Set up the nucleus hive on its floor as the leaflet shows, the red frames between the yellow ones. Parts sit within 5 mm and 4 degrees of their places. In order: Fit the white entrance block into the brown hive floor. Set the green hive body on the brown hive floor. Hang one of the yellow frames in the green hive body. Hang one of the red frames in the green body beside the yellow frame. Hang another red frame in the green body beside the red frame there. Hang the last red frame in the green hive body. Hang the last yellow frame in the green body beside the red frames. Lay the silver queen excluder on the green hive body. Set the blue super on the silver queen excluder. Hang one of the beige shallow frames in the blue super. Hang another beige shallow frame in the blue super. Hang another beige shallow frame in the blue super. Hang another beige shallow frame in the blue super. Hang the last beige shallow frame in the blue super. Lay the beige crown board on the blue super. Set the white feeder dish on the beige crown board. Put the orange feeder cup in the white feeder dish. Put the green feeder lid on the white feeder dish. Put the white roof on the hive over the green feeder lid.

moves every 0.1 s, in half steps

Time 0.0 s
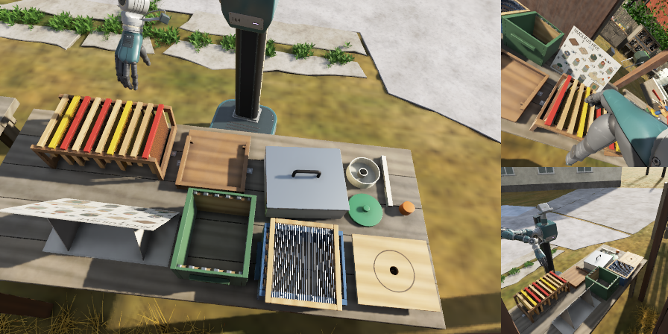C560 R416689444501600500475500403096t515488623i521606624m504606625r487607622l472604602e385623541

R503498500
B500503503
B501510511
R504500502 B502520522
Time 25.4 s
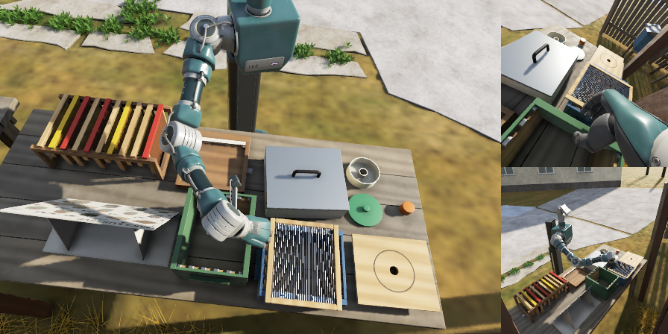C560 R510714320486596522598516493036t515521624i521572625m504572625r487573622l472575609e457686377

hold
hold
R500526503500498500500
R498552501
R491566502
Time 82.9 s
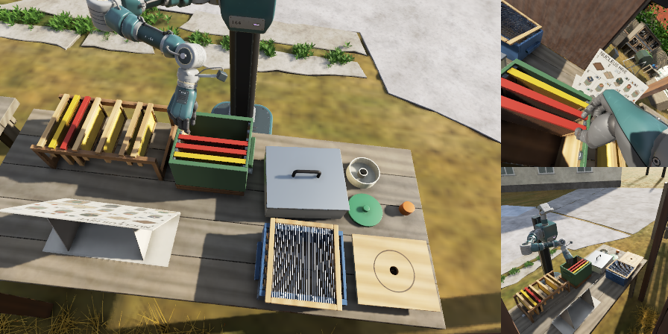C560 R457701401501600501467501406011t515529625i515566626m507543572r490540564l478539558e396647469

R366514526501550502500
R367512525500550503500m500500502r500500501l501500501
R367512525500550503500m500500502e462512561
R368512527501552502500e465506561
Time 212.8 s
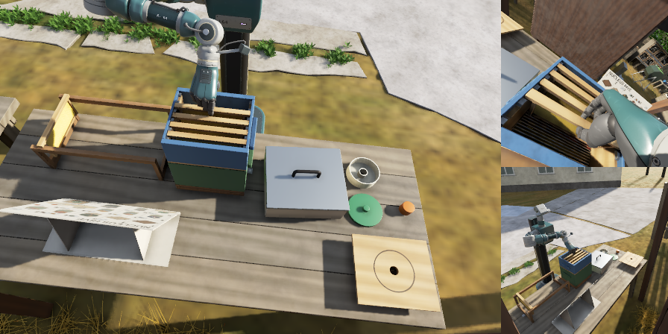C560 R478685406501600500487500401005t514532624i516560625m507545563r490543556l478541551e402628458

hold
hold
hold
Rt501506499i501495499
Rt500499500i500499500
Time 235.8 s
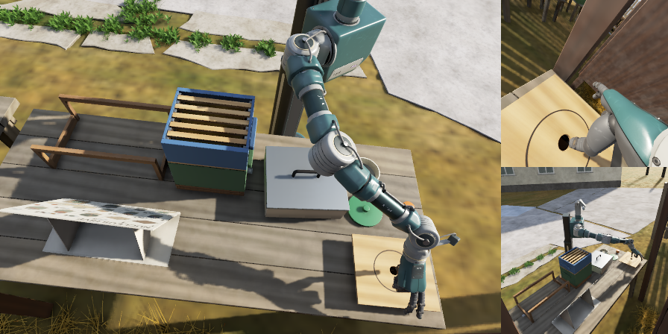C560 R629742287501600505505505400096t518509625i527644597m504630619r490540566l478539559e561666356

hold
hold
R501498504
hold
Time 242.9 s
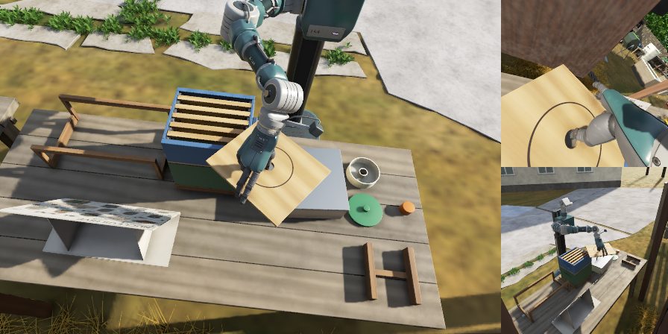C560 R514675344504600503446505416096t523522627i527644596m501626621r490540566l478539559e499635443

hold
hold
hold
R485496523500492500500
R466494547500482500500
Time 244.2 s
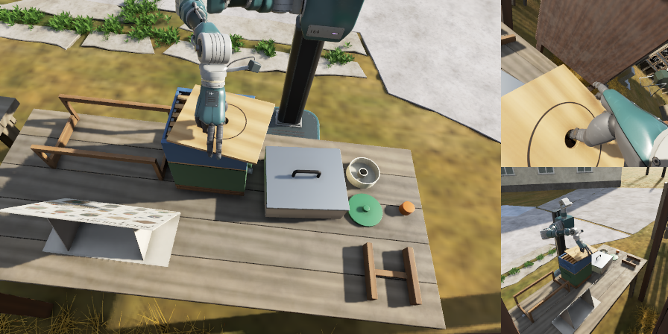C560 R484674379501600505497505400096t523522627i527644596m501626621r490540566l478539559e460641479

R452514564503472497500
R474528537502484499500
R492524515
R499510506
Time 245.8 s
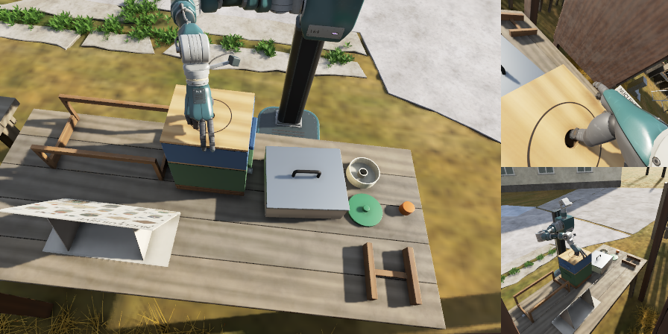C560 R476683388500600507511507401096t523522627i527644596m501626621r490540566l478539559e455647488

hold
hold
R503500503t497502499m500506498
Rt496482497m500512494
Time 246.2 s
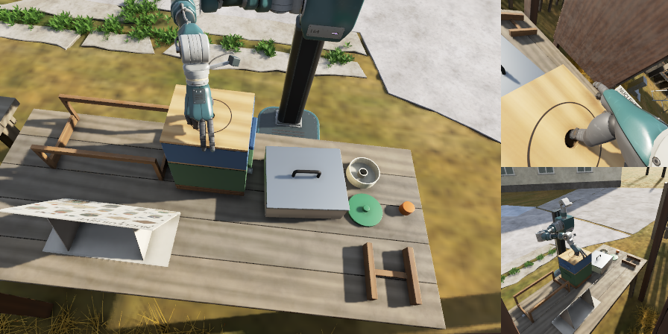C560 R476683388500600507511507401096t523522627i527644596m501627621r490540566l478539559e455647488

Rt497483497m500514492
R501500502t499485497m500511493
Rt499496498m501500500e500494503
Rm501494504
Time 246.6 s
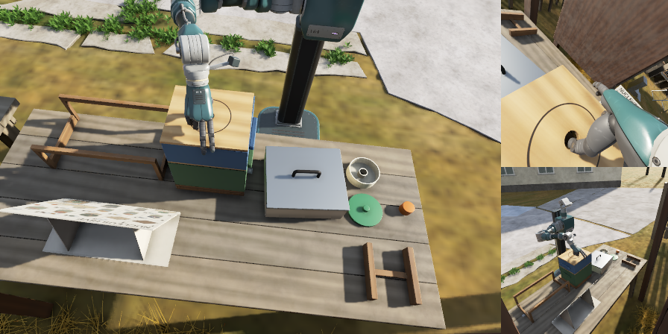C560 R476683388500600508511508401096t520507624i527644596m501640613r490540566l478539559e455647488

Rt499499500
R503500503t499498500m501496502
Rt499498501m500498501
Rt500498501
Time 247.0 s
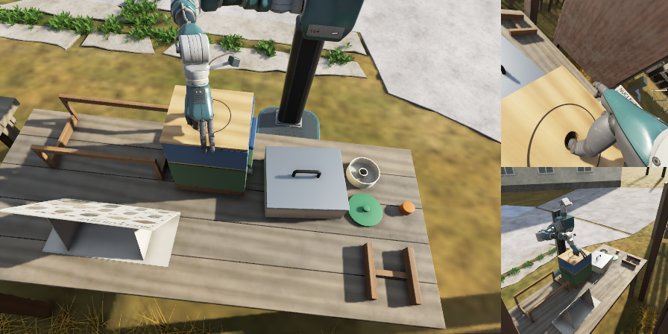C560 R476683388500600507511507401096t519506624i527644596m502633617r490540566l478539559e455646488

Rt501500501
hold
R503496503
R501484502m501500500
R501468502
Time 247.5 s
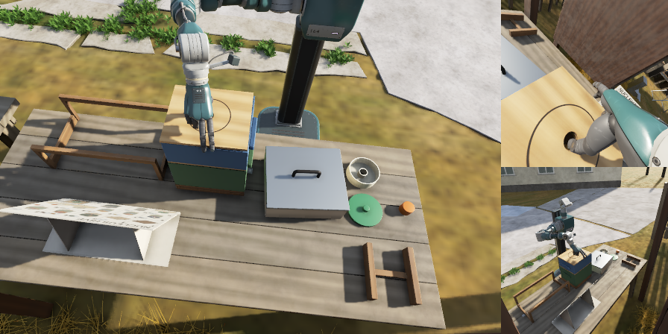C560 R476681388500600508511507401096t520506625i527644596m503633618r490540566l478539559e455646488

R504450502
R504440502m501500500
R504444502
R503458500
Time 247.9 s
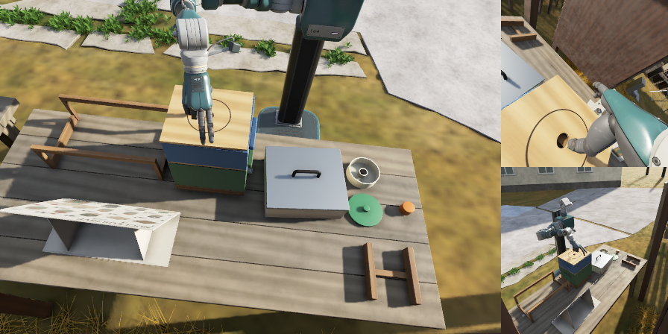C560 R476671388500600507511507401096t520506625i527644596m504633618r490540566l478539559e456643486

R501476502
hold
R503498503
hold
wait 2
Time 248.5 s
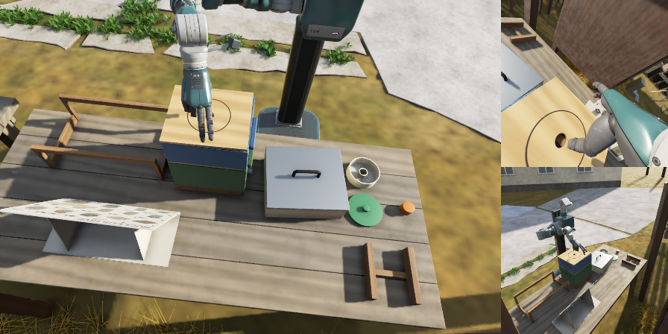C560 R476669388500600507511507401096t520506625i527644596m504633618r490540566l478539559e457642486

R506520501
R507540499
R507554499
R506552501
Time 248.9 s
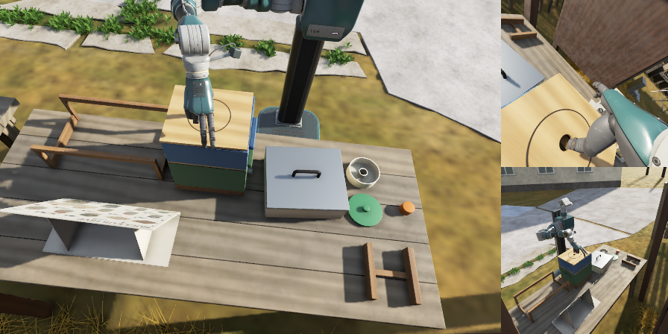C560 R477676388500600508511508401096t520506625i527644596m504633618r490540566l478539559e456645486

R506542501e497508505
R504530499
R507516496
R507512496
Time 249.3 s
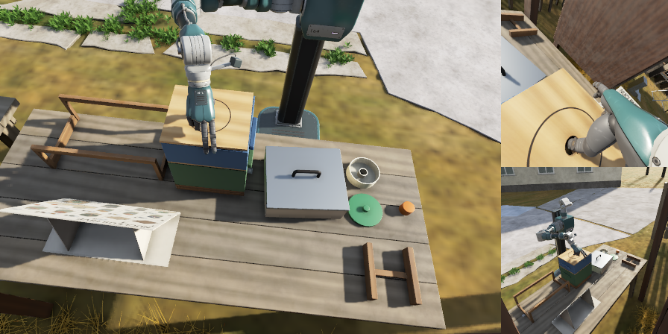C560 R478683387500600507511507401096t520506625i527644596m504633618r490540566l478539559e456646487

R510504494
R510500494
hold
R504498499
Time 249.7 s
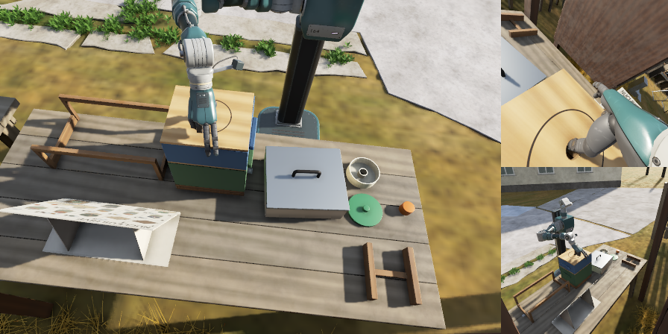C560 R479683386500600508511508401096t520505625i527644596m504633618r490540566l478539559e456646485

hold
hold
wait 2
R499490506
R498480507
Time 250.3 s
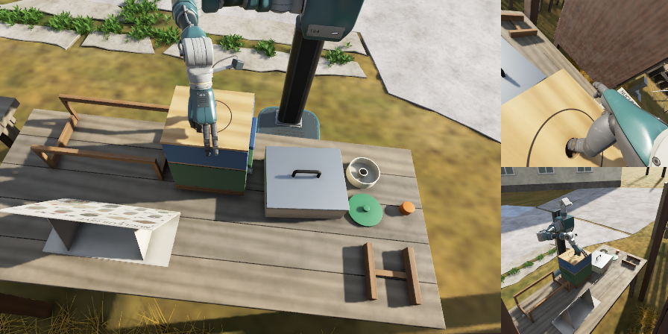C560 R479682386500600507511507401096t520506625i527644596m504633618r490540566l478539559e456646485

R498468507
R501460504
R503458503
R501464502
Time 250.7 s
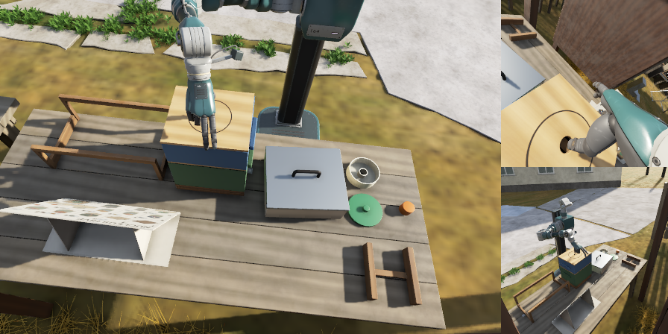C560 R478675386500600507511507401096t520506625i527644596m504633618r490540566l478539559e457644485

R501478502
hold
hold
R504498502
hold
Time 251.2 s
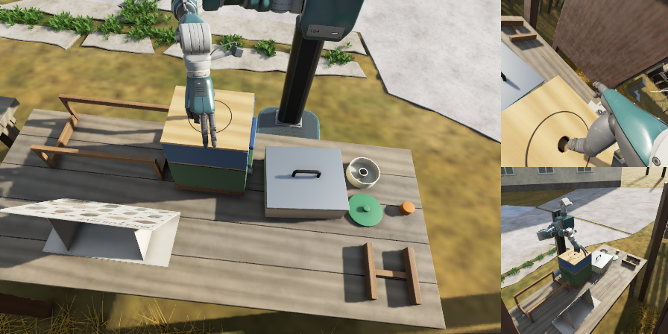C560 R478673386500600508511507401096t520506625i527644596m504633618r490540566l478539559e457643485

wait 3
Rt500499500i499498502m500499501
Rt499496500i496491510m500478507
Rt497489500i492479519m500440502
Rt496487500i490470522m501419473
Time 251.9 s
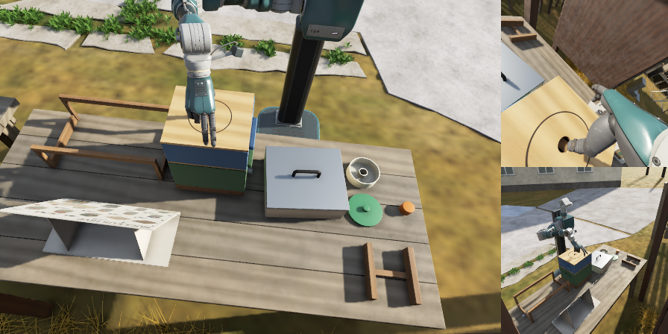C560 R478673386500600508511507401096t519502625i523635606m504608625r490540566l478539559e457643484

Rt496487499i492471518m502436452
Rm502469456
Rt499495499i499491504
Rm501499493
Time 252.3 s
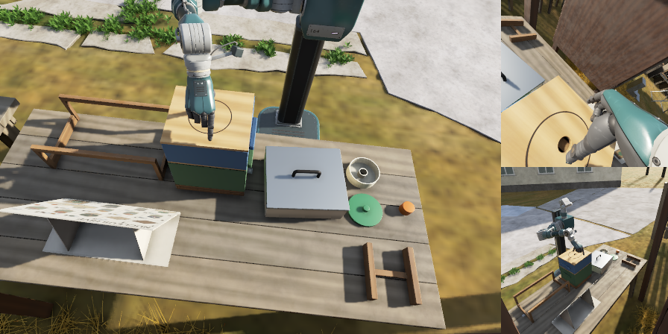C560 R478673386500600508511507401071t515489623i515607623m506544577r490540566l478539559e457643484

hold
R504484502t500507502i500494502
R510458502t500512502i500489502
R537446503t500515501i500489501
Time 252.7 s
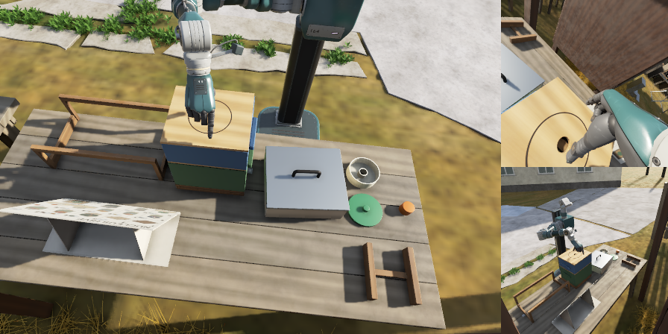C560 R479670386500600507511507401064t515493624i515600625m506544575r490540566l478539559e457642484

R579456504498496501500i500488500e513476484
R614488506498492501500i500490500e515480480
R627522506497492500500i500488500e512492480
R629548507499492498500t500501498i500489500e514504470
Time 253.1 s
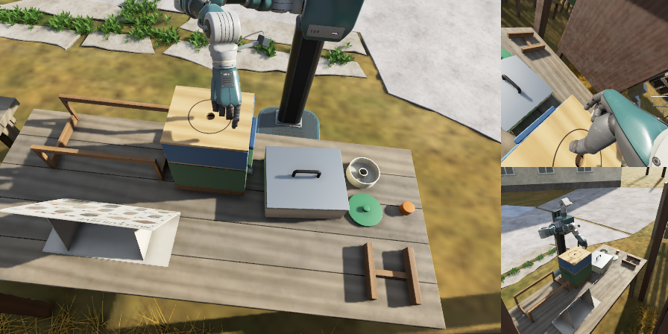C560 R495666387499600507514507401046t515505626i515588626m506544575r490540566l478539559e460638480

R629556507499492498500t500507500i500496500e517504465
R630556506499492498500t500503500e524502457
R630554506497492500500t500512500i500489499m500500498r500500499l500500499e528502453
R630554506497492500500t499500500i500498500m500500499r500501500l501500500e534502448
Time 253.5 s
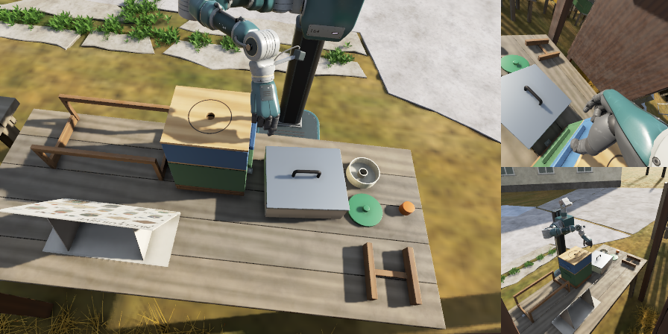C560 R524678388499600505520505402037t515510625i515579626m506544574r490540566l478539559e465639471

R630554506497492500500t500504500r500500501e542504441
R630554506499492498500t500502500m500500501r500500501l500500501e550508435
R629556507499492498500e557508434
R629554507497492497500e563510435
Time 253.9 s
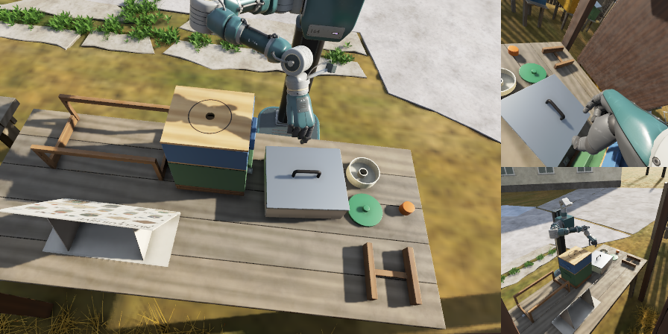C560 R550690389500600505526505403032t515514625i515579626m506544574r490540566l479539560e476639458

R629554507497492500500e576512431
R630554506497492500500e584516432
R629554504497492500500e588522437
R629554504496492498500e595524442
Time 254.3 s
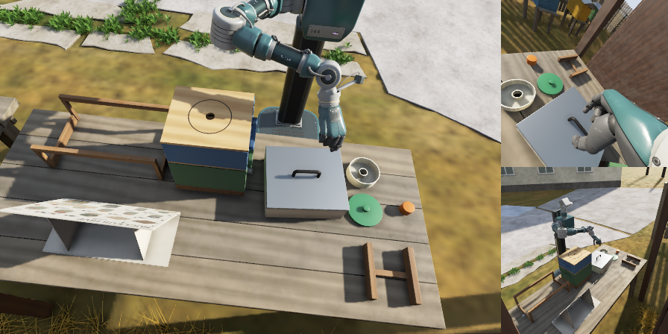C560 R573700390500600503530503405031t515515625i515579626m506544574r490540566l478539560e492642444

R629556507497492500500
R629556507497492500500
R627556506497492500500e604538462
R622562505496492498500e608544470
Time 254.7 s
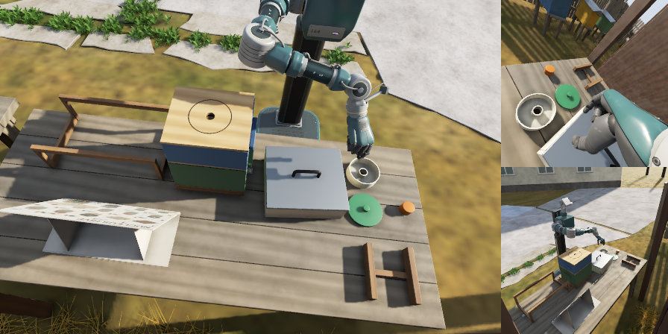C560 R602713390499600502536502407031t515515625i515579626m506544574r490540566l478539560e514649435

R614574506497492497500e603548479
R596592506499494498500
R571608503497496500500
R544606502e545594504
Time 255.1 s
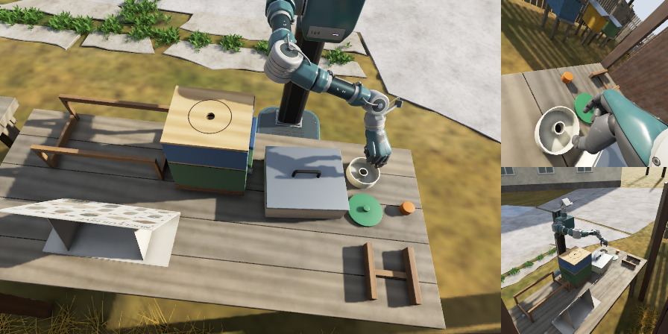C560 R622731391500600501540501409031t515515625i515579626m506544574r490540566l478539560e533660432

R520586502499498498500e519600510
R504556502e500578513
R497526503e498542507
R498506501
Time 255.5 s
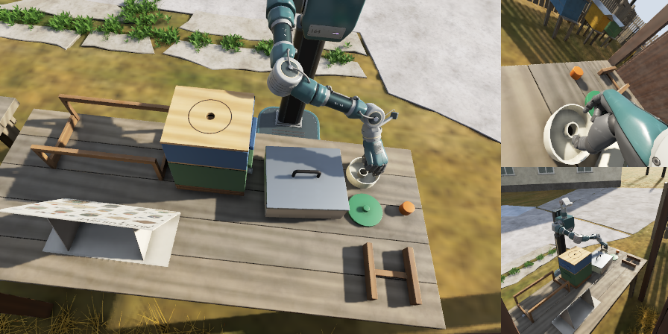C560 R625744391500600501541500409031t515515625i515579626m506544574r490540566l478539560e535675433

hold
hold
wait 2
R498498501
hold
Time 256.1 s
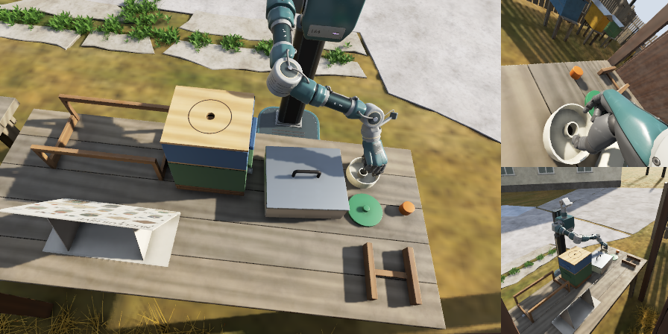C560 R624744391501600500541500409031t515515625i515579626m506544574r490540566l478539560e535675433

hold
hold
R495514504
R491532508
R491546508
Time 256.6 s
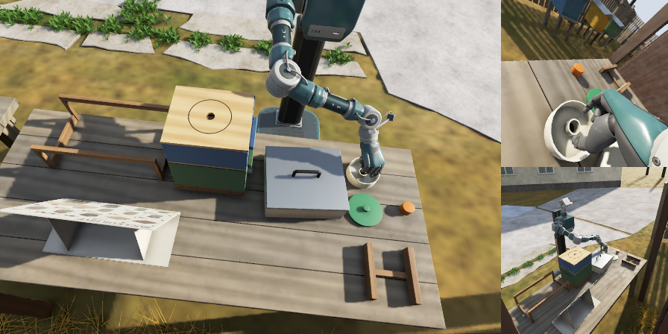C560 R623748392501600500541500409031t515515625i515579626m506544574r490540566l478539560e534677434

R497550505
R500542503e505540512
R501532502e505540512
R501516502e504524507
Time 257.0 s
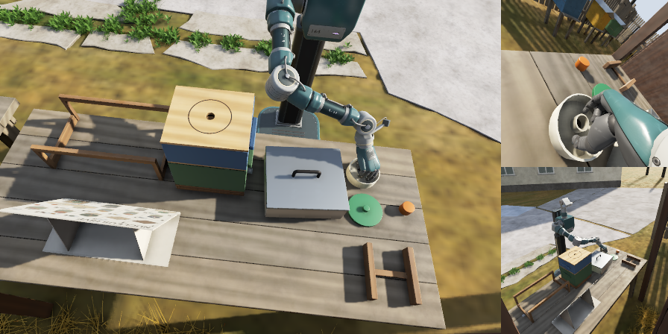C560 R623756392500600501541500409031t515515625i515579626m506544574r490540566l478539560e535684436

Re503510503
hold
hold
Rt500503500i500497500
Rt500509500i500492500
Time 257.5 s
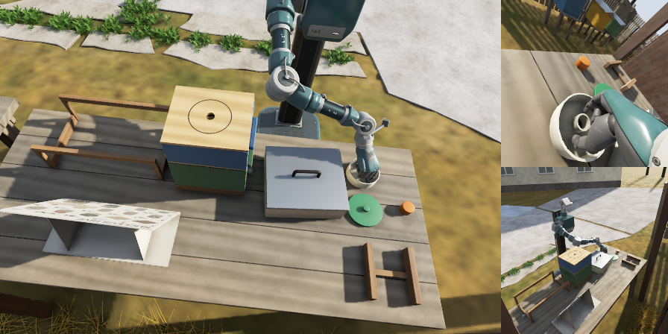C560 R623756392501600500541500409029t515516625i515577626m506544574r490540566l478539560e535686436

Rt500512500i500488500
Rt500512500i500488500
Rt500504499i500495499r500500499l501500499
Rt501508498i501492498m500500497r500500497l501501498
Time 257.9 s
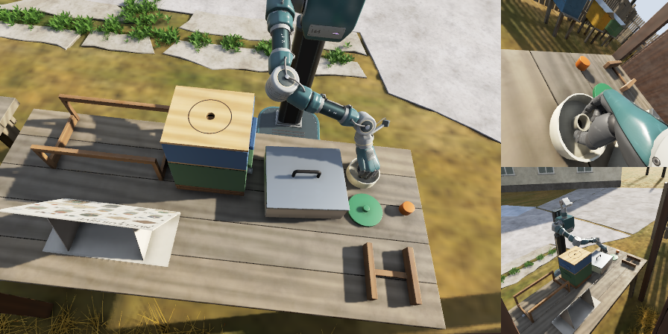C560 R623756392501600500541500409018t515524625i515569626m506544574r490540566l479539559e535686436

Rt501512496i502487496l501500497
Rt501513497i501488497m500500497r500500497
Rt500513497i501487497m500500497r500500497l500500497
Rm500500497r500500497
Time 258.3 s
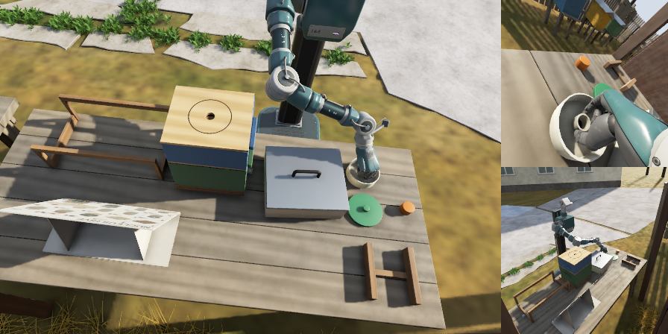C560 R623756392501600500541500409016t515525624i515568625m507544570r490540562l479539556e535686436

Rt501513497m500500497r500500497l501501498
Rm500500497r500500497l501501498
hold
R501494502m500500497r500501497l500500498
R500472500
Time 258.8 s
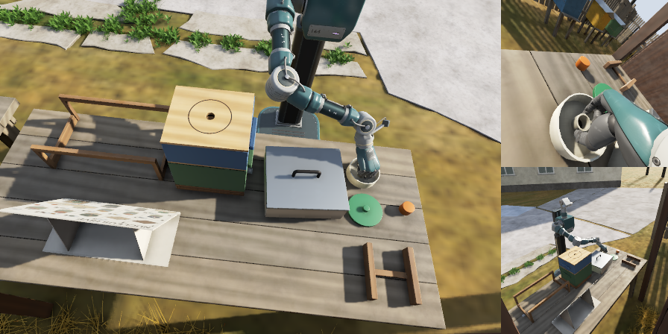C560 R623755392501600500541500409016t515525624i515568625m507544566r491540558l479540553e535686436

R500444500m500500497l500501498
R498408501
R500382503t500513497m500501498r499501499l500501499e486436483
R501364502e490420482
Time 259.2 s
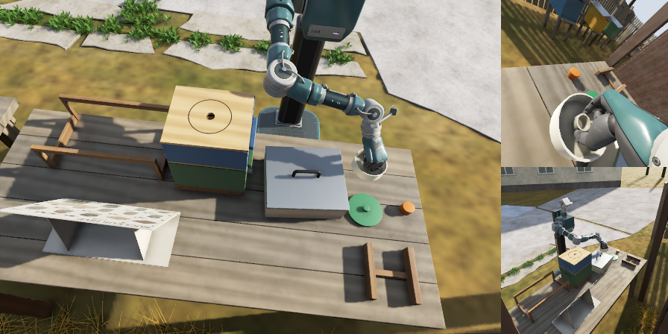C560 R623736392501600500541500409016t515525624i515568625m507545563r490541557l479541551e532677434

R500362503e491422486
R490362503501502502500r500502499l500501499e485428492
R476364502501504502500e478424495
R457368502500508500500
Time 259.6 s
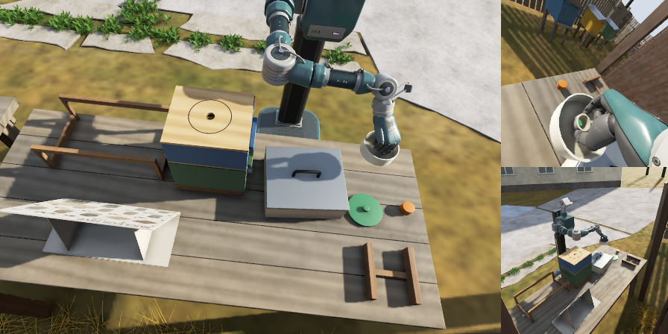C560 R621711392500600500540500408017t515525624i515568625m507545563r490543556l478542551e528661432

R439376504500512500500
R416394505500518500500
R397412505500522500500
R382432505500524500500e410462526
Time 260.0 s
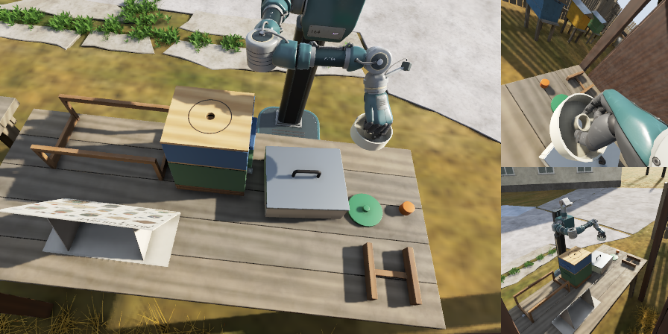C560 R602687393501600500527500404017t515525624i515568625m507545563r490543556l478542550e515650434

R373448507501526502500e405470533
R367464507501528502500e403482540
R365474506501528502500e405490545
R365476506501528502500
